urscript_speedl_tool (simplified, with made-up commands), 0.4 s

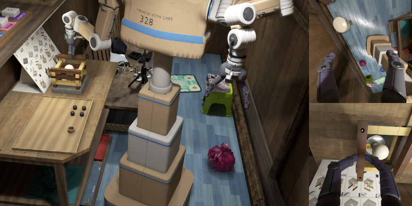R -423 938 1780, -2 100 1, -5 0 -100, 13, tips 0 -14 145, 0 16 146. L 307 646 971, 0 100 0, -92 0 39, 126, tips 0 75 146, 0 -74 147. Base. Camera 1113, 4 57 82, 100 -7 0

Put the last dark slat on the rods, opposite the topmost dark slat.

right: speedl(in_tool([0.001, 0.001, 0.039, -0.02, 0.00, 0.00]), a=5)
right: rq_move(255)
right: set_thumb([0.000, -0.042, 0.025])
right: set_index([0.000, 0.064, 0.040])
left: speedl(in_tool([0.000, 0.000, 0.000, 0.00, 0.00, 0.00]), a=5)
left: rq_move(0)
left: set_thumb([0.000, 0.000, 0.000])
left: set_index([0.000, 0.000, 0.000])
set_base([0.000, 0.000, 0.000])
